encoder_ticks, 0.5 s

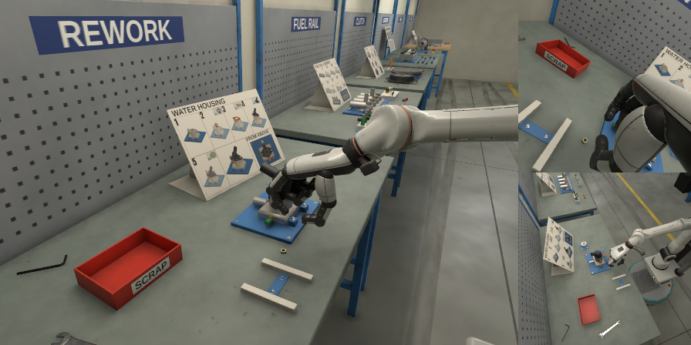R joints 10 -14 118 16 38 -36, 585 -7 980, 17 11 -98, 98 4 17, 16, tips 24 40 155, 24 93 157, 9 62 105, -14 57 94, -30 55 84. Torso joints 327. Base. Camera 349 588 1396, 44 -79 -43, -88 -48 0
2161,1883,3393,2226,2484,1634,16,24,40,155,24,93,157,9,62,105,-14,57,94,-30,55,84,327,0,0,2048

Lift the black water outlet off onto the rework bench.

2159,1860,3403,2207,2472,1696,15,24,41,155,24,93,157,9,62,105,-14,57,93,-30,55,84,327,0,0,2048
